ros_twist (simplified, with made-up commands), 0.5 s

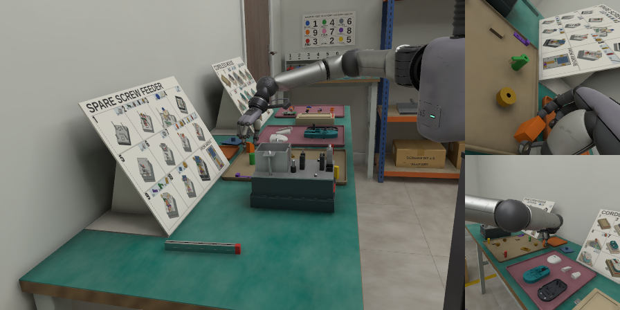R 488 -360 32, 9 8 -99, 72 68 12, 23, tips 12 14 104, 13 64 105, 5 37 63, -8 34 56. Base. Camera 614 802 369, -6 -95 -30, -99 8 -6

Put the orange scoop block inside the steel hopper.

twist: {linear: {x: -0.001, y: 0.000, z: -0.001}, angular: {x: 0.00, y: 0.00, z: 0.00}}
gripper: {position: 0.015}
thumb: {thumb_x: 0.000, thumb_y: 0.013, thumb_z: 0.000}
index: {index_x: 0.000, index_y: -0.013, index_z: 0.000}
middle: {middle_x: 0.000, middle_y: 0.000, middle_z: 0.000}
ring: {ring_x: 0.000, ring_y: 0.000, ring_z: 0.000}
cmd_vel: {linear: {x: 0.000, y: 0.000}, angular: {z: 0.000}}
